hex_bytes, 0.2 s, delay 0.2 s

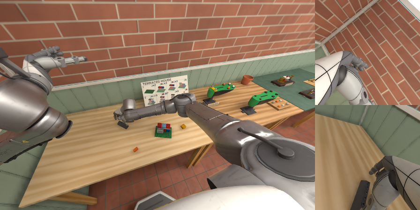R -282 660 495, -4 100 -8, -84 1 54, 71, tips 9 -9 133, 16 111 134, 6 47 80, -11 44 71. L -299 123 373, 41 -2 91, 91 1 -41, 104, tips 9 10 133, 25 -112 135, 6 -113 135, -11 -113 131. Camera 723, 0 70 72, 100 0 0

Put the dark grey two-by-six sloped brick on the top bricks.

7FA7FB80E8117FF7F550A800800800800800800800800800800800800800800800800800800000800800800800800800800800800800800800
